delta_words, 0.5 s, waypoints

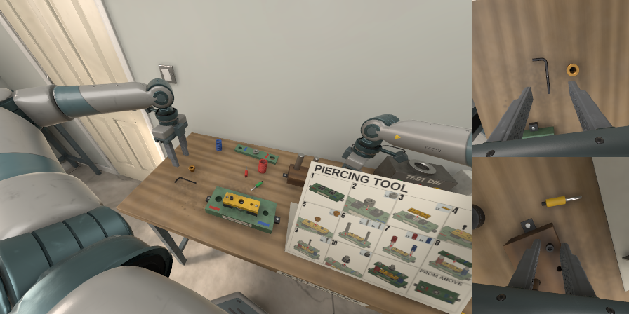R 422 502 401, 0 100 0, -75 0 -66, 32. L -225 428 476, 0 100 0, 32 0 95, 60. Base. Head 31 41. Camera 1419, 0 66 75, 100 0 0

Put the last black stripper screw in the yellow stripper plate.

R up 11 tipaway 0 close 32 L right 0 B500500500
